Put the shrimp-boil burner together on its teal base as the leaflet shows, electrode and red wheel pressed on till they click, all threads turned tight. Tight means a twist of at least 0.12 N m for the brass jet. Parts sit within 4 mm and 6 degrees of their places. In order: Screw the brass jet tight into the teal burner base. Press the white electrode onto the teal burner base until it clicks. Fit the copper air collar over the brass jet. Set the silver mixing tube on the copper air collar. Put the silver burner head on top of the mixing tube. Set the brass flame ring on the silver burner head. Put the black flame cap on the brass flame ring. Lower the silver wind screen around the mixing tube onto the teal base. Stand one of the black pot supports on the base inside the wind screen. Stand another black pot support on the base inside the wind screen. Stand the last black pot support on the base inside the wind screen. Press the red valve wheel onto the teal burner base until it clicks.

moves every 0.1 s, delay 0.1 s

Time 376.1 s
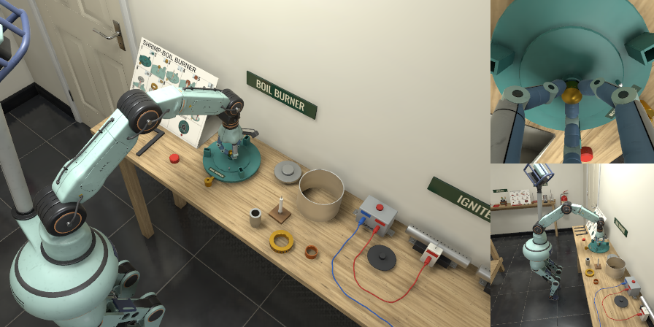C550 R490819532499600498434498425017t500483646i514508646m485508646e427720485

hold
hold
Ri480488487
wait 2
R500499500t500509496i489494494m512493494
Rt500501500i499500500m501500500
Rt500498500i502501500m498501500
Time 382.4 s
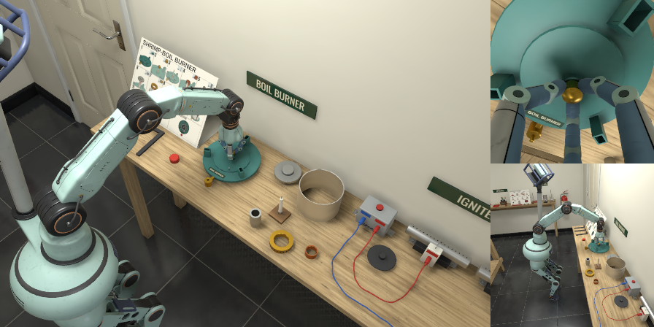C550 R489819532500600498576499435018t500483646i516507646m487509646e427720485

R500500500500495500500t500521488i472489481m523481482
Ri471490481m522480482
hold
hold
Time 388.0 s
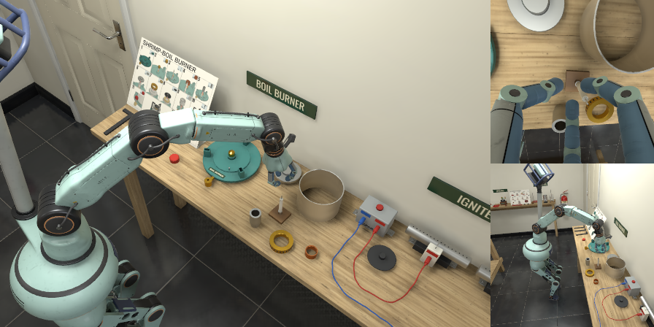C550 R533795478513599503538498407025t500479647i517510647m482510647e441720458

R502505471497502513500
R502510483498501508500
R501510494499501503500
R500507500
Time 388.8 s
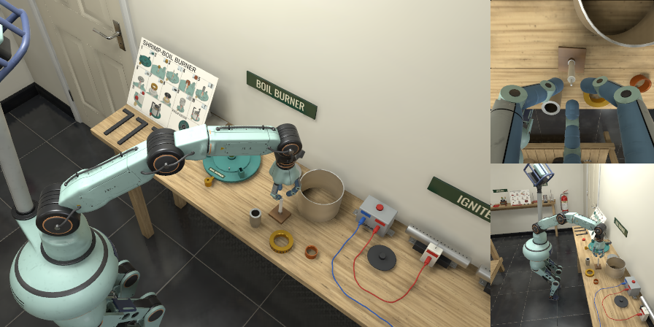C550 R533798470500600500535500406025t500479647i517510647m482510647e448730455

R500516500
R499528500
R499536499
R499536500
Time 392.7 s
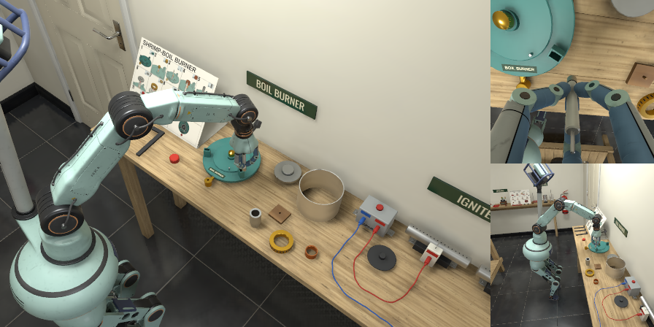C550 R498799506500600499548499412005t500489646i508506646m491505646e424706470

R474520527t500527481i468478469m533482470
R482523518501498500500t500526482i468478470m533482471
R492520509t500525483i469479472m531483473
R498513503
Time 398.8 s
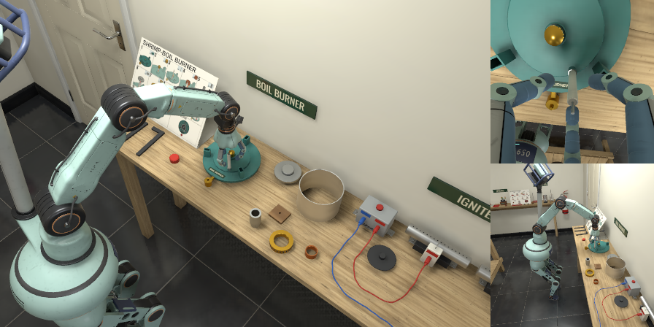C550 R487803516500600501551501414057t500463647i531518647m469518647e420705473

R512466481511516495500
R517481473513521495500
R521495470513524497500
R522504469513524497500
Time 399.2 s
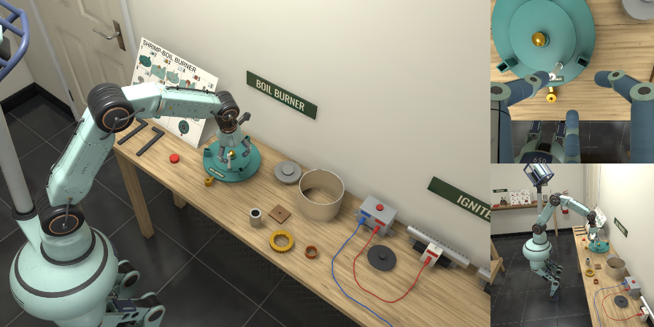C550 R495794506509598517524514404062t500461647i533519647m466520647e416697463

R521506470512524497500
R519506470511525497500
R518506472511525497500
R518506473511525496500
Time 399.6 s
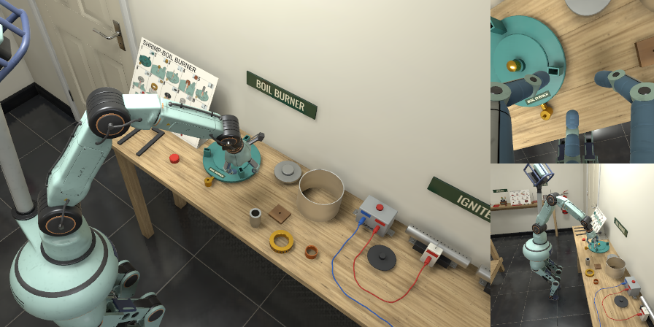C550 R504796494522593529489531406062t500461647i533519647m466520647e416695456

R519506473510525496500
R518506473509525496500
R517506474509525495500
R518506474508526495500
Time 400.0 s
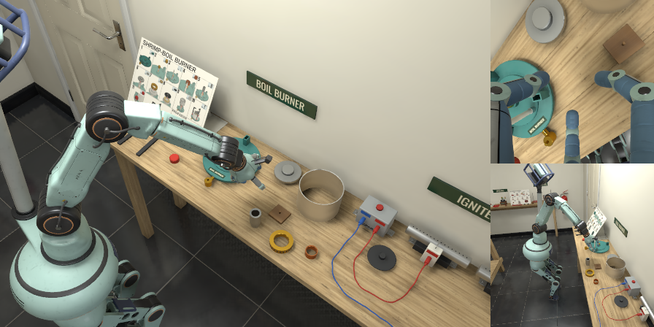C550 R512799482539587530458546422062t500461647i533519647m466520647e416695452

R519506473508526495500
R519506474507526495500
R519506473507526495500
R519506473506526494500
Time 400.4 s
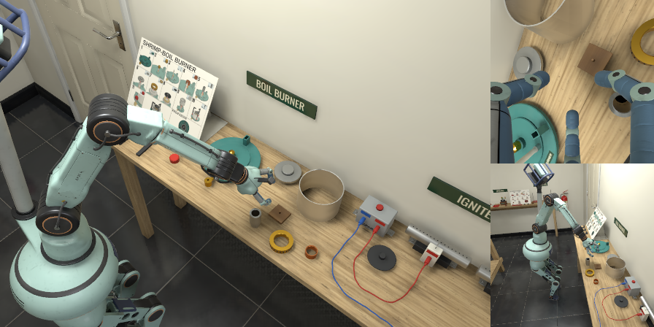C550 R521801470555581521436558449062t500461647i533519647m466520647e419696451

R520506472506526494500
R520507472505526494500
R521508470505527494500
R522506471504526493500
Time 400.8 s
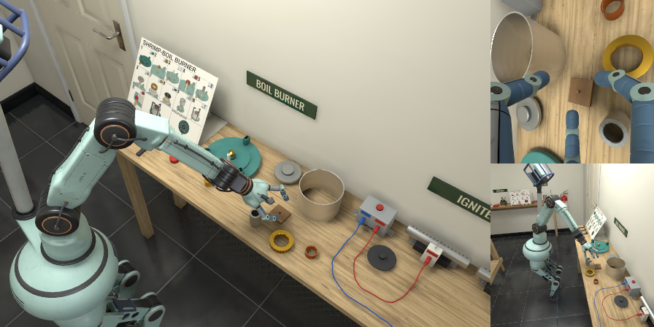C550 R530804457567574503427566482062t500461647i533519647m466520647e423699451

R524506470504527492500
R524507470504526492500
R525508469504525493500
R524510472503522494500
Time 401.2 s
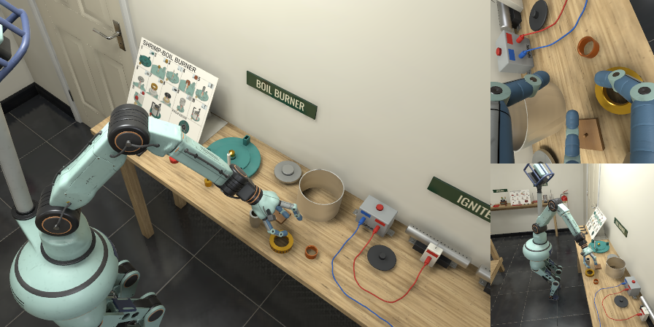C550 R541807443571567480434574515062t500461647i533519647m466520647e431706451

R522512477502518495500
R516510487501510497500
R510508494
R504504498
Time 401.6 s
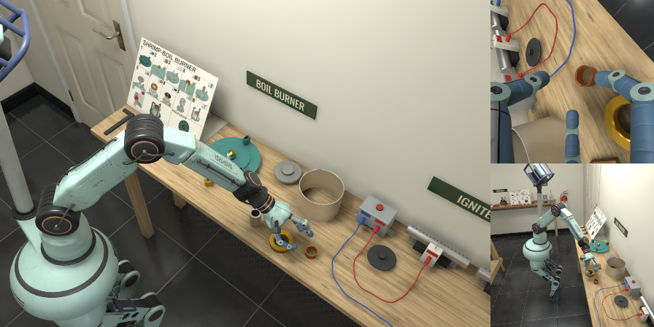C550 R548812436570565469441576527062t500461647i533519647m466520647e438714451

hold
hold
R504505499
R508511498
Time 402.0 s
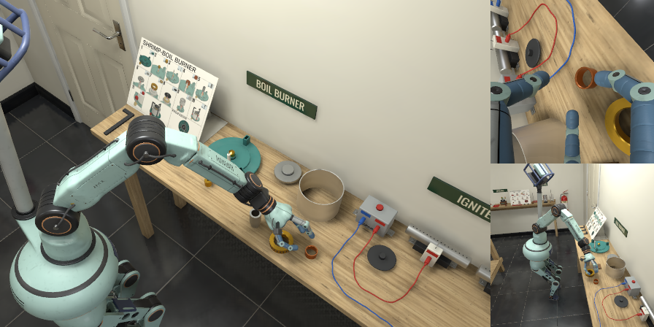C550 R549813435570564469441576526062t500461647i533519647m466520647e439715451

R514518496
R517522494
R517523493
R514519494500500499500
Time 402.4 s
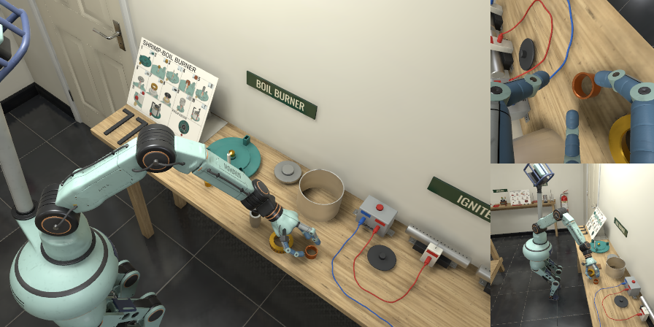C550 R555821433570565469441576527062t500461647i533519647m466520647e446724450

R510512496
R506507497
R503503499
hold
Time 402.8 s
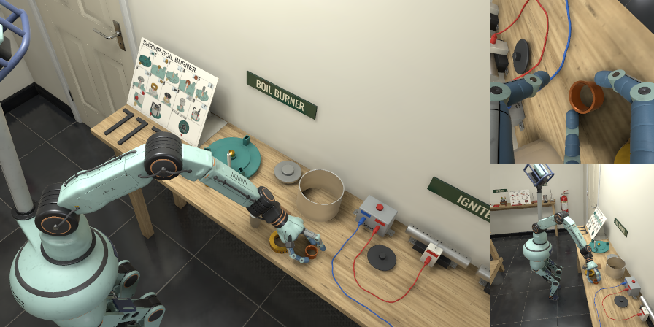C550 R558825432570564469442577527062t500461647i533519647m466520647e448728449

R500500500
hold
Ri493496500m506496500
Ri494496500m506497501
Ri494496500m506497501
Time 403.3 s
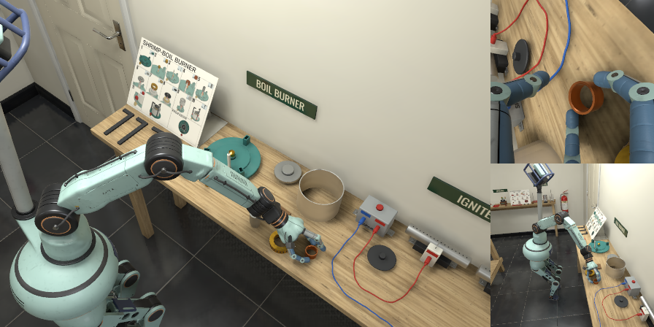C550 R558825432570564469442577527055t500461647i529517647m470517647e448728449

Ri494496500m506496500
Ri493496500m507496499
Ri493497499m508495499
Ri491497498m508496498
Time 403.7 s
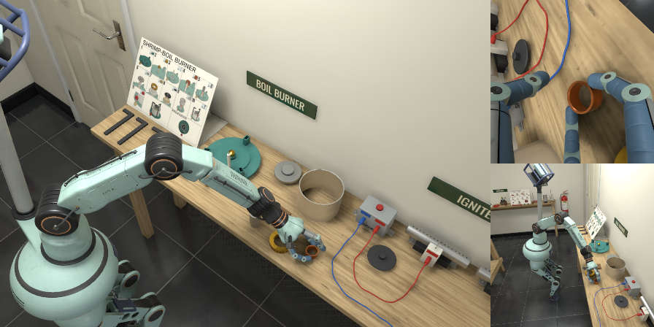C550 R558825432570564469442577527050t500461647i526514648m473514648e448728449

Ri488497497
Ri488498497
Ri487499496m508498498
Ri487500496
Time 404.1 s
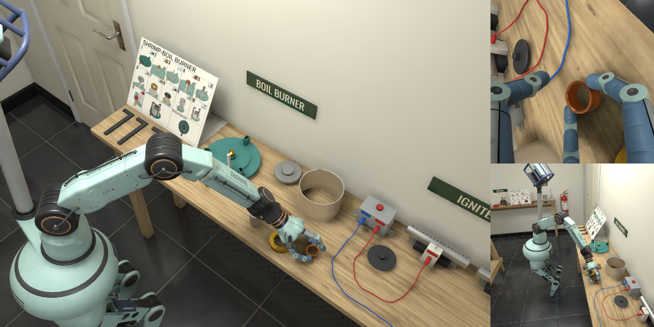C550 R558825432570564469442577527049t500461647i525513648m473513648e448728449

hold
hold
R500491500
R500481501
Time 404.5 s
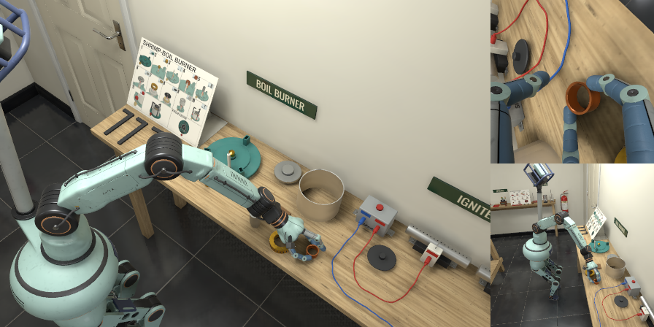C550 R558824432570564469442577527049t500461647i523515648m471513648e448727449

R502470503
R504461506500499500500
R506457509500498501500
R506454513500498500500
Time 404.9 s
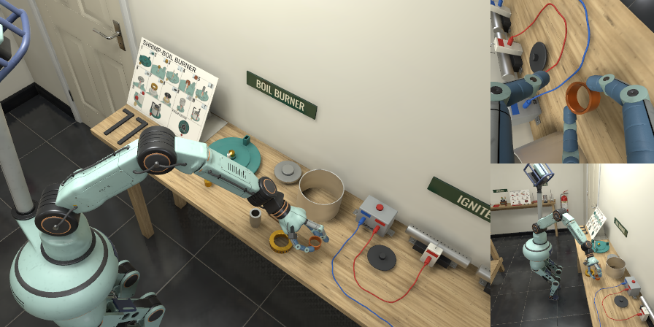C550 R560809434571564470441577526049t500461647i523515648m471513648e443720449

R500458522500498500500
R492463532499497500500
R483472541499497500500
R476483545500497500500
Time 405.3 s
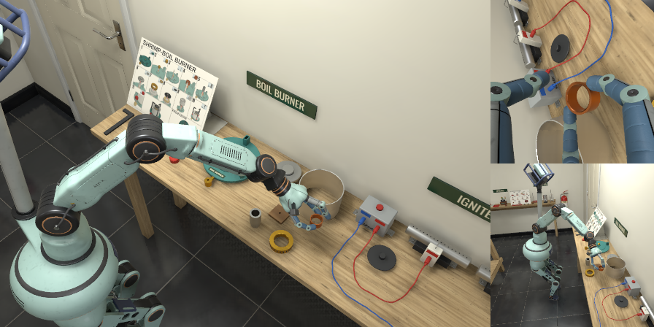C550 R557793447572564472440577523049t500461647i523515648m471512648e436712454

R472491546500497501500
R471496545500498501500
R471499545500498500500
R470500545500497500500
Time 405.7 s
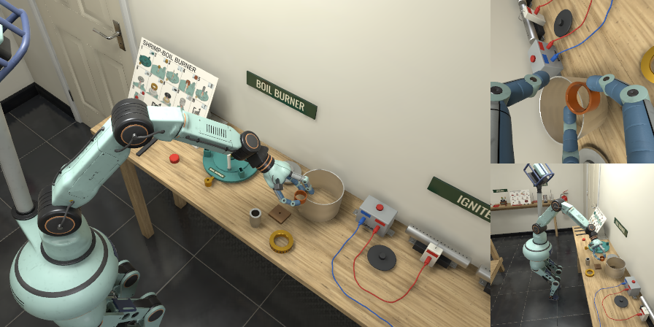C550 R545790467573564475439577520049t500461647i523515648m471512648e427705461

R470500544500497500500
R469500545500497501500
R470500545500497501500
R470501545500497500500
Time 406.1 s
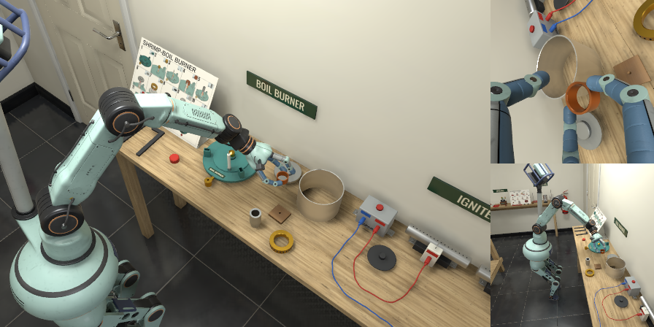C550 R531790487574564478438577517049t500461647i523515648m471512648e420702467

R470501545500497500500
R469500545500497501500
R469500544500497501500
R469500545500497501500
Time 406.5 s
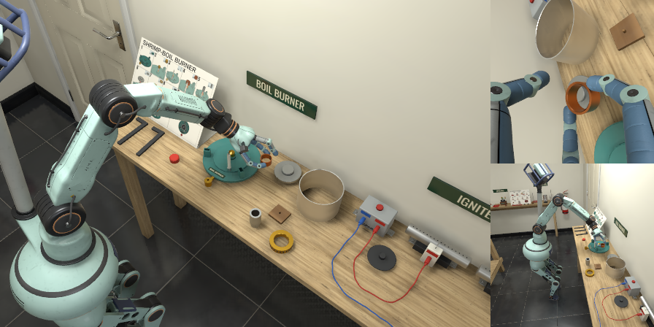C550 R518790506575564481438577514049t500461647i523515648m471512648e414701474

R469501546500497500500
R470502545500497500500
R468503544500497500500
R468506539500498501500
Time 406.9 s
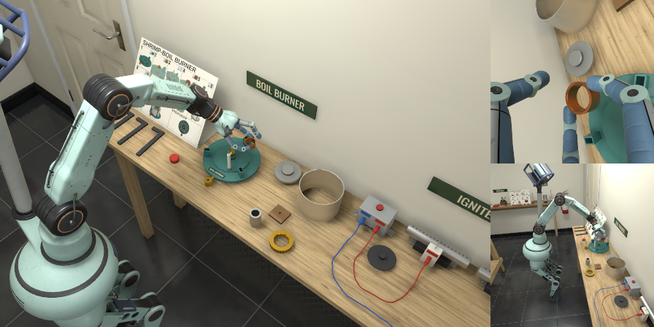C550 R504791525575564484437577511049t500461647i523515648m471512648e409702481

R466515529500498501500
R469524515500498500500
R479530502500498500500
R489531495500498500500
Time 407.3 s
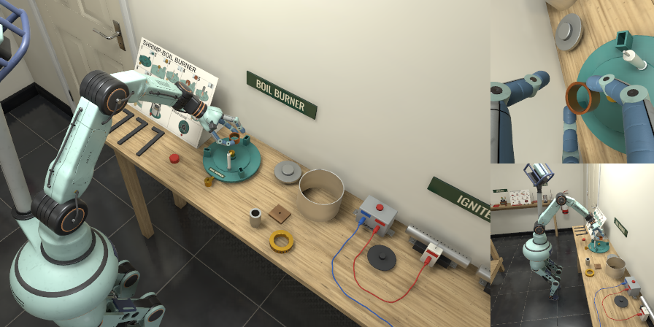C550 R491800533576564486437577509049t500461647i523515648m471512648e406704487

R496524494
R498515497
R500506499
R500502500
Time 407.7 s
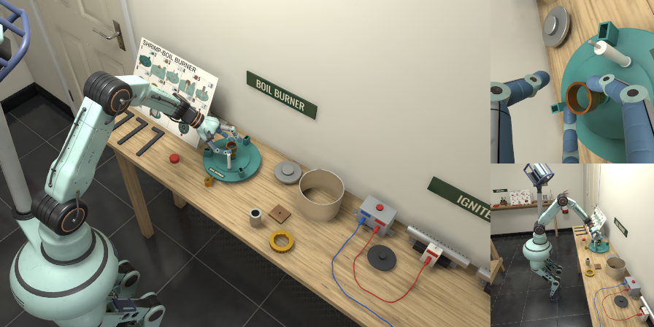C550 R490808532576564487437577509049t500461647i523515648m471512648e408706488

hold
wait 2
R500501500
R500504500499500501500
R500505500498500501500
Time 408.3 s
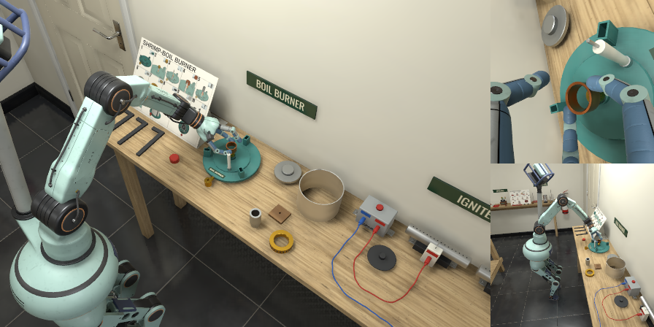C550 R490808532576564487437577509049t500461647i523515648m471512648e408707489

R501505500
R500505501499500500500
R500506500
R500505500
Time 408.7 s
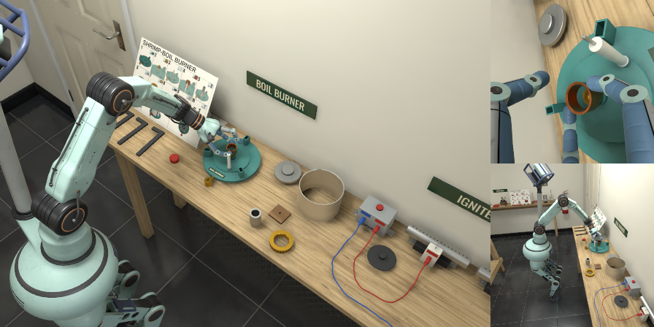C550 R490810532575564485436577507049t500461647i523515648m471512648e409709490

R500505500
R500505500
R500505500
R500505500
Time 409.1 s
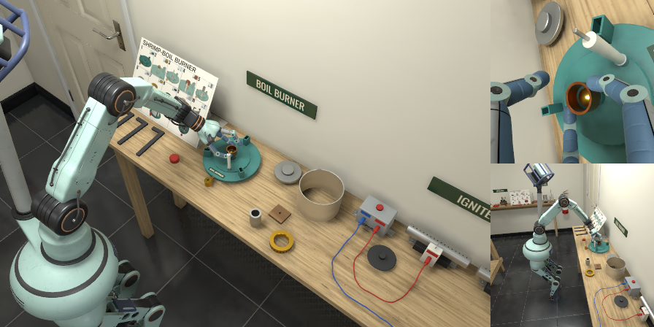C550 R490813532575564485436577507049t500461647i523515648m471512648e409710491

R500505500
R500505500
R500505500
R500505500
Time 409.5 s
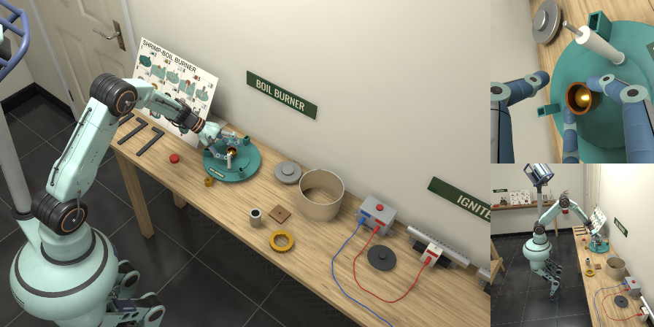C550 R490815532575564485436577507049t500461647i523515648m471512648e410711492

R500505500
R500505500
R500504500
R500503500
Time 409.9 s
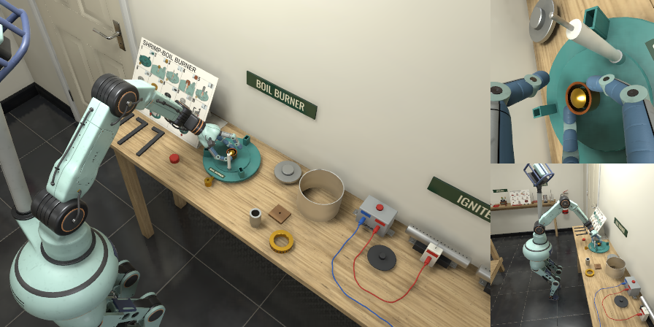C550 R490817532575564485436577507049t500461647i523515648m471512648e411712493

R500503500
hold
hold
R500500500
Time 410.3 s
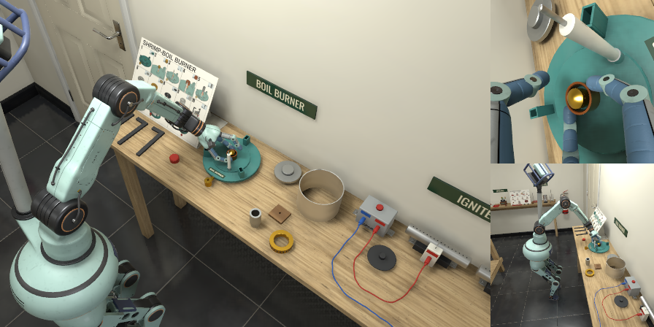C550 R490818532575564485436577507049t500461647i523515648m471512648e411713493

hold
Ri498498499m508499498
Ri499499500m503500500
Rt500499500i500501500m499501500
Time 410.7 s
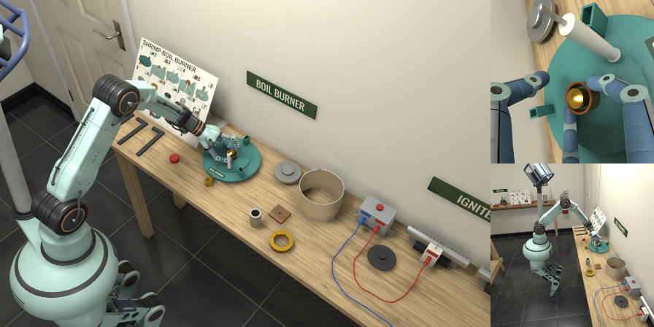C550 R490818532575564485436577507050t500461647i525514648m472513648e411713493

Rt500497500i501502500m497502500
Rt500499500
Rt500504500m498501500
hold
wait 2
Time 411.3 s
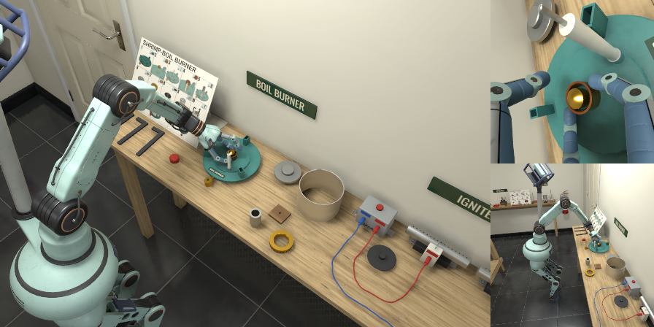C550 R490818532575564485436577507052t500464647i526516648m469514648e411713493

hold
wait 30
R496493501t500496500i508504499m493505499
R492485500i509505499m495505499
R488475494i507504499m497505499
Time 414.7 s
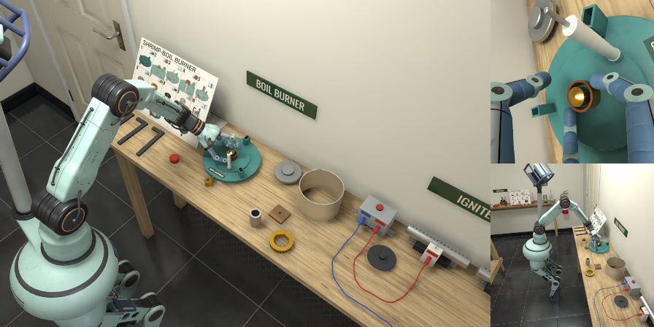C550 R489815532575564485436577507061t500461647i531519647m464517648e409710492

R487468486500501500500t500499500i503501499m500502499
R487468474500502500500m501501499
R489472463500502500500
R491473457501502500500
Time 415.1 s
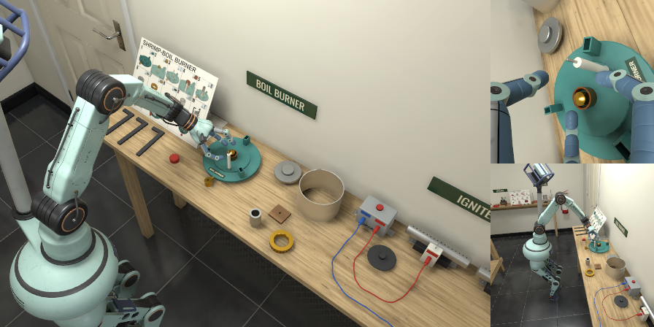C550 R483802521575564484436577508064t500460647i534520646m465520647e403699481

R492475456501503500500
R493476455500503500500
R495477454500503500500
R498481454500503500500
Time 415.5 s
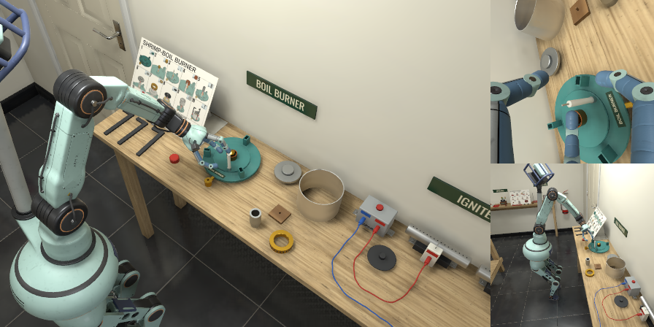C550 R481791502575564483437577512064t500460647i534520646m465520647e395688466

R501483451500503500500
R505488451501503500500
R510493451501503500500
R517502454500503500500
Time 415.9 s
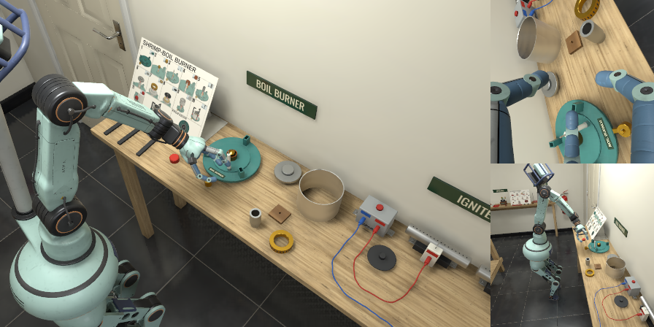C550 R483786481574565481437576515064t500460647i534520646m465520647e389683454

R524511459500503499500
R529522469
R531528479500502499500
R528527487
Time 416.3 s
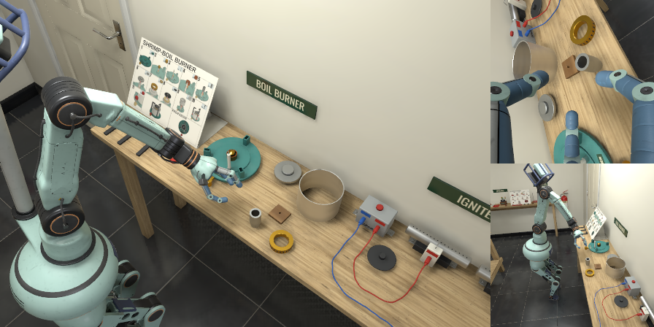C550 R494794466574564479438577518064t500460647i534520646m465520647e398686456

R523523492500501500500
R515516495
R509510497
R503505499
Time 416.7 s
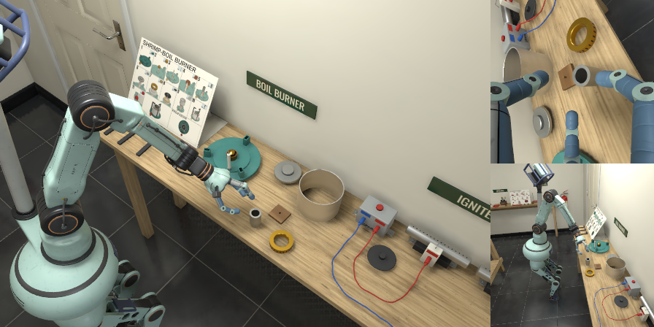C550 R501802464573564478438577518064t500460647i534520646m465520647e407691459

hold
hold
hold
R504504499
R509510498
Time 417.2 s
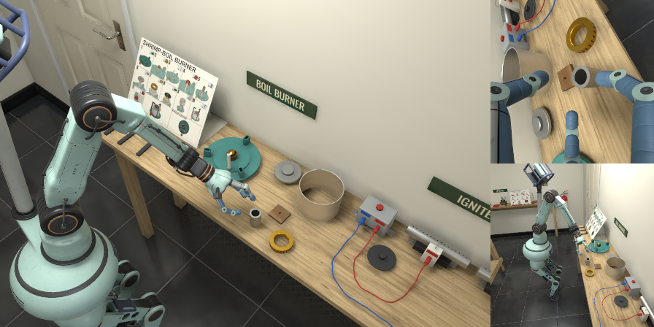C550 R502802464574564478439577518064t500460647i534520646m465520647e408692459

R514517496
R518522495
R518521495
R515518496
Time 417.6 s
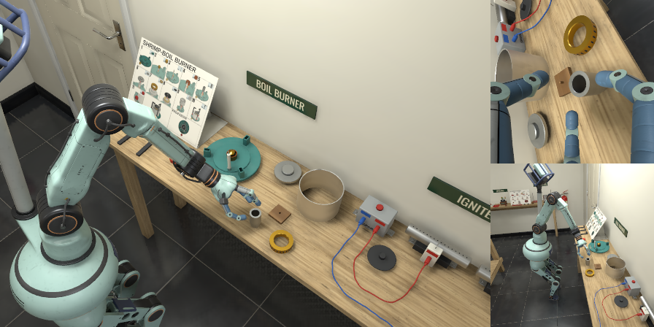C550 R508810462573564478438577518064t500460647i534520646m465520647e418698461

R510512497
R506508498
R503503499
hold
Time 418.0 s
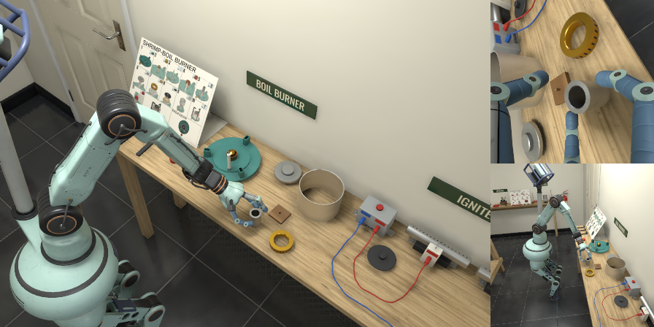C550 R512815461573564478438577518064t500460647i534520646m465520647e422701461

hold
hold
Ri495497501m505497501
hold
Ri495497501m506497501
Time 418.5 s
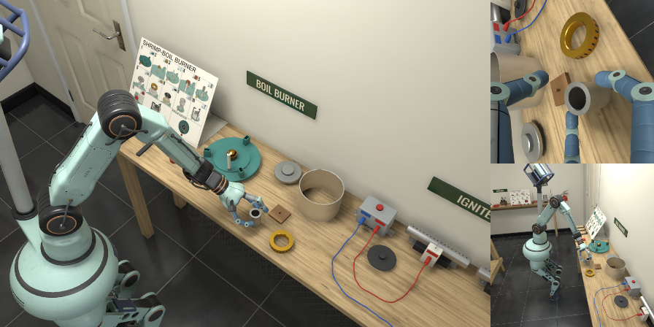C550 R512815461574564478438577518059t500460647i531518647m468518647e421701461

Ri494496500m506497500
Ri494496500m507496500
Ri493496499m507496499
Ri493496499m506497499
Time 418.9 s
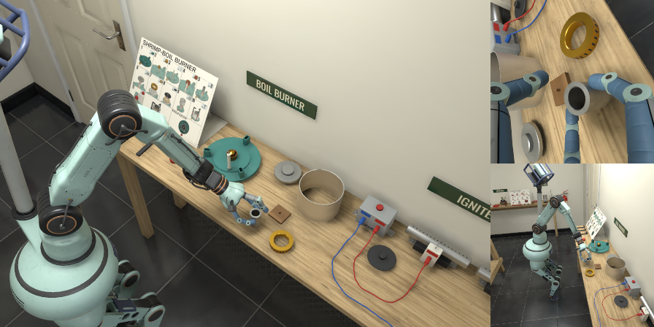C550 R512815461573564478438577518050t500460647i526515648m474514648e421701461

Ri493496499m509496498
R500500500m510497497
Ri493498498m511497497
Rm511498497
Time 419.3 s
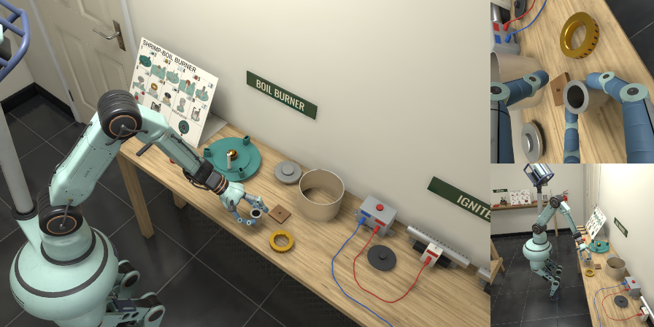C550 R512815461574564478438577518048t500460647i526513648m476513647e422701461

Rm512499497
R500498500m512500496
R500491500
R500483503
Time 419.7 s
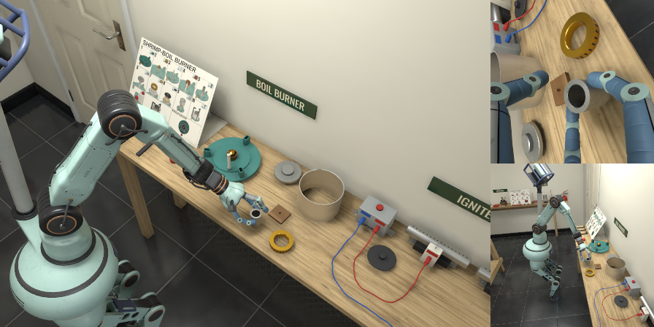C550 R512814461573564478438577518049t500460647i528513648m478514647e421700461

R501476516
R503473531500499500500
R505475542500498500500
R506479548500498500500
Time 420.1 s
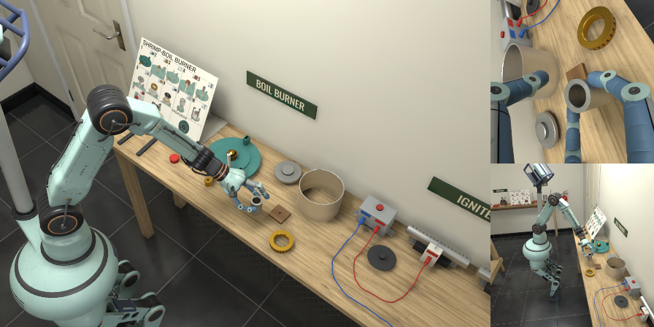C550 R514803472574564479438577517049t500460647i528513648m478514647e415697463

R505480551500497500500
R503481552500497500500
R499483551500497500500
R496483553500497500500
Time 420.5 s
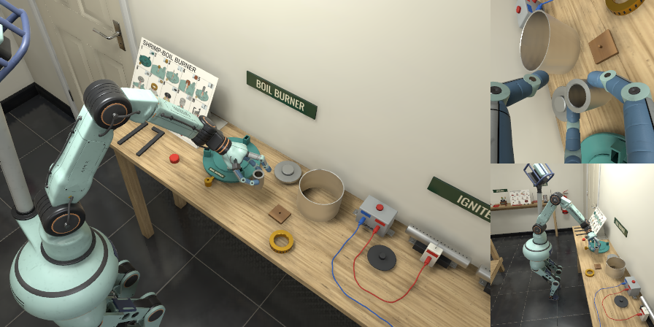C550 R515795495575564482438577515049t500460647i528513648m478514647e413698469

R492485552500497500500
R487487551501497500500
R481490549501497500500
R474493546500497500500
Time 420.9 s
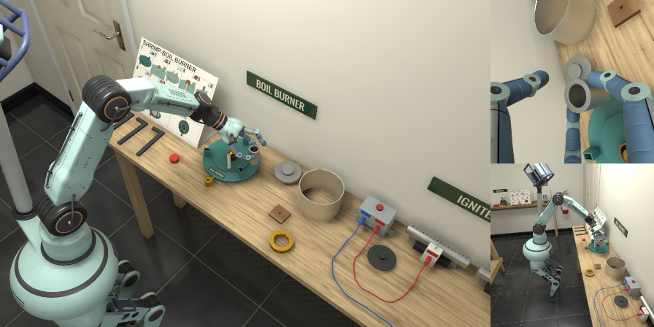C550 R509789517575564485437577513049t500460647i528513648m478514647e410700476

R465499540
R461506531500498500500
R466513521
R475518512500499500500
